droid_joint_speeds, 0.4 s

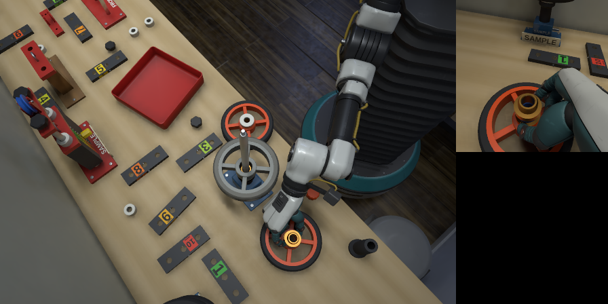R joints 28 6 64 0 -45 52, 645 -277 825, 34 38 -86, 75 -66 1, 19, tips 16 23 124, 15 68 125, 7 45 63, -10 43 56, -22 42 51. Torso joints 389. Base. Camera 748 -343 1626, -33 -17 -93, -28 96 -8

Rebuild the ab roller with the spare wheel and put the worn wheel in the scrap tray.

[-0.02, -0.06, 0.09, -0.27, -0.10, 0.30, 0.96, 0.000, 0.000, 0.000, 0.000, 0.000, 0.000, 0.000, 0.000, 0.000, 0.000, 0.000, 0.000, 0.000, 0.000, 0.000, 0.000, 0.000, 0.000, 0.000]
